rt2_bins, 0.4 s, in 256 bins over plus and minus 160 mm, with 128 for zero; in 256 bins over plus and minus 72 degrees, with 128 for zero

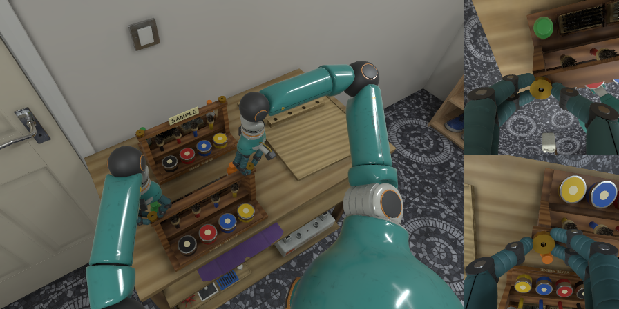R 421 -259 181, 0 0 -100, 30 95 0, 19, tips 0 -18 145, 12 19 146, -12 18 147. L 573 13 181, -1 -1 -100, -70 -72 1, 18, tips 0 19 145, 12 -17 146, -12 -16 146. Base. Camera 198 233 924, 31 -53 -79, -87 -49 -1

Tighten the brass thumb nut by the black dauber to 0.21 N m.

0 128 128 128 127 128 147 201 128 121 129 128 134 129 128 134 129 128 128 128 128 128 128 247 128 128 128 128 128 128 128 128 128 128 128 128
